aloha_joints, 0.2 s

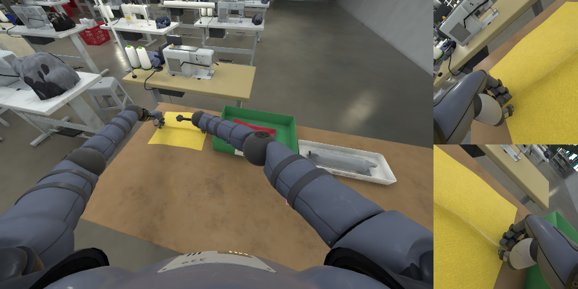R joints 68 -15 -93 27 38 -54 71, 698 68 13, 4 0 -100, 99 -16 4, 6, tips 16 39 122, 21 58 124, 4 62 124, -13 57 122, -27 59 109. L joints 58 28 -52 38 66 -41 -14, 738 329 14, 4 -1 -100, -98 21 -4, 9, tips 15 -37 123, 21 -60 125, 4 -61 125, -13 -56 122, -27 -58 109. Torso joints 716. Base. Head 0 52. Camera 123 -1 621, 62 0 -79, 0 -100 0
[1.011, 0.493, -0.915, 0.657, 1.152, -0.719, -0.240, 0.09, 0.015, -0.037, 0.123, 0.021, -0.060, 0.125, 0.004, -0.061, 0.125, -0.013, -0.056, 0.122, -0.027, -0.058, 0.109, 1.189, -0.261, -1.615, 0.466, 0.670, -0.934, 1.248, 0.06, 0.016, 0.039, 0.122, 0.021, 0.058, 0.124, 0.004, 0.062, 0.124, -0.013, 0.057, 0.122, -0.027, 0.059, 0.109, 0.716, 0.000, 0.000, 0.000, -0.002, 0.909]

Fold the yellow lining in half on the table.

[1.011, 0.499, -0.918, 0.668, 1.145, -0.731, -0.230, 0.02, 0.016, -0.044, 0.121, 0.021, -0.055, 0.123, 0.004, -0.058, 0.124, -0.013, -0.056, 0.122, -0.027, -0.058, 0.109, 1.190, -0.252, -1.613, 0.485, 0.671, -0.947, 1.251, 0.00, 0.016, 0.046, 0.121, 0.021, 0.053, 0.123, 0.004, 0.059, 0.124, -0.013, 0.057, 0.122, -0.027, 0.060, 0.109, 0.716, 0.000, 0.000, 0.000, -0.003, 0.909]
